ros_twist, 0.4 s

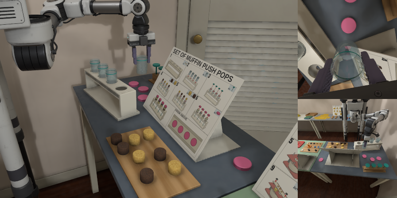R 666 97 209, 1 0 -100, 98 -20 1, 49. Base. Camera 187 -840 550, 43 78 -45, 88 -48 0

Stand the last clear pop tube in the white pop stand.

twist: {linear: {x: -0.216, y: -0.067, z: -0.011}, angular: {x: 0.00, y: 0.00, z: 0.54}}
gripper: {position: 0.040}
cmd_vel: {linear: {x: 0.000, y: 0.000}, angular: {z: 0.000}}
